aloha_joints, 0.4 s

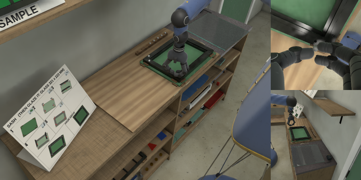R joints 94 47 -116 125 -70 -11 -25, 577 -241 78, 1 0 -100, -98 -18 -1, 3, tips 0 -15 158, 15 12 160, -15 8 159. Torso joints 824. Base. Camera 162 823 1124, 37 -58 -73, -84 -54 0
[1.640, 0.822, -2.022, 2.179, -1.215, -0.196, -0.438, 0.02, 0.000, -0.015, 0.158, 0.015, 0.012, 0.160, -0.015, 0.008, 0.159, 0.824, 0.000, 0.000, 0.000]

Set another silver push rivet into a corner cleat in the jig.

[1.633, 0.822, -2.022, 2.175, -1.209, -0.197, -0.444, 0.01, 0.000, -0.015, 0.158, 0.015, 0.011, 0.160, -0.015, 0.008, 0.159, 0.827, 0.000, 0.000, 0.000]
